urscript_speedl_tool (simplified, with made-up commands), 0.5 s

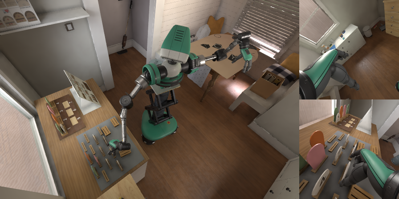R -238 1177 380, -28 94 -22, -61 0 80, 62, tips 15 -5 125, 15 99 125, 6 44 74, -9 40 66, -21 39 60. L 740 676 884, 0 100 0, -46 0 89, 96, tips 15 12 123, 21 -106 124, 4 -106 125, -13 -107 122, -28 -104 102. Base. Camera 1268, 5 79 61, 100 -6 0

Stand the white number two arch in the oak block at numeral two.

right: speedl(in_tool([-0.022, -0.003, 0.047, 0.01, -0.01, 0.01]), a=5)
right: rq_move(92)
right: set_thumb([0.000, 0.000, 0.000])
right: set_index([0.000, 0.000, 0.000])
right: set_middle([0.000, 0.000, 0.000])
right: set_ring([0.000, 0.000, 0.000])
right: set_little([0.000, 0.000, 0.000])
left: speedl(in_tool([0.000, 0.000, 0.000, 0.00, 0.00, 0.00]), a=5)
left: rq_move(0)
left: set_thumb([0.000, 0.000, 0.000])
left: set_index([0.000, 0.000, 0.000])
left: set_middle([0.000, 0.000, 0.000])
left: set_ring([0.000, 0.000, 0.000])
left: set_little([0.000, 0.000, 0.000])
set_base([0.000, 0.000, 0.000])
